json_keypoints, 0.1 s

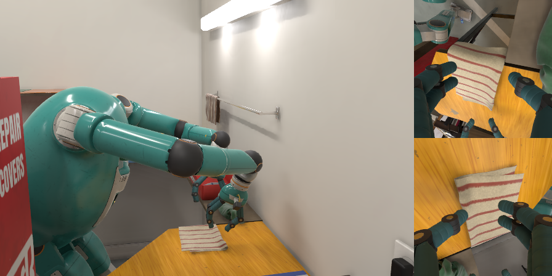R 464 -116 774, -39 15 -91, -92 -14 37, 40, tips 0 -29 146, 12 28 147, -12 28 146. L 428 92 782, -22 -37 -90, 95 14 -29, 69, tips 0 43 146, 12 -43 147, -12 -43 147. Base. Camera 410 -1317 1276, 1 98 -18, 100 -1 0
{"right": {"points": [510.7, -133.9, 883.7, 492.1, -111.7, 763.4, 436.9, -120.3, 785.3], "thumb": [0.0, -29.1, 145.5], "index": [11.5, 28.1, 146.6], "middle": [-11.5, 28.0, 146.4]}, "left": {"points": [454.9, 135.4, 890.5, 470.5, 98.0, 769.1, 386.4, 85.1, 794.8], "thumb": [0.0, 43.4, 145.8], "index": [11.5, -42.5, 146.7], "middle": [-11.5, -42.5, 147.0]}, "base": [0.0, 0.0, 0.000]}

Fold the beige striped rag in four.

{"right": {"points": [498.7, -128.2, 886.3, 485.4, -105.1, 765.4, 429.1, -114.2, 785.0], "thumb": [0.0, -29.3, 145.5], "index": [11.5, 28.2, 146.6], "middle": [-11.5, 28.1, 146.3]}, "left": {"points": [435.2, 147.9, 892.2, 464.9, 103.6, 775.8, 376.9, 95.2, 791.0], "thumb": [0.0, 44.0, 145.8], "index": [11.5, -43.3, 146.7], "middle": [-11.5, -43.3, 146.9]}, "base": [0.0, 0.2, 0.000]}
